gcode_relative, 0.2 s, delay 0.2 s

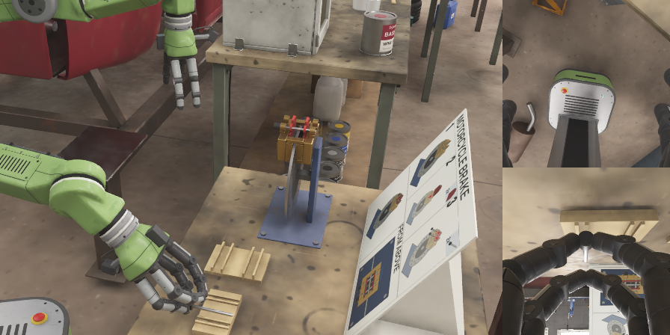R 549 -495 858, 65 -29 -71, 40 92 0, 7, tips 18 -11 146, 18 12 146, -18 4 145, -18 -6 145. L 580 54 987, 0 1 -100, 15 -99 -1, 126, tips 18 74 147, 18 -74 147, -18 -74 147, -18 74 147. Base. Camera 496 -1191 1520, 17 84 -51, 98 -19 3

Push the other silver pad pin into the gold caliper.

T1 G91 G1 X11.6 Y29.8 Z17.7 A0.0 B0.0 C0.0 S0.0
